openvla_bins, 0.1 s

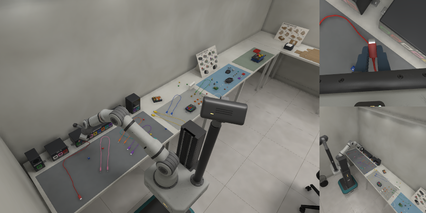R -608 266 1602, -47 64 61, 6 -67 74, 15. Base. Camera 1419, 6 -75 -66

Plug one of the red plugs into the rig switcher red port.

129 124 133 126 147 144 1 128 128 128
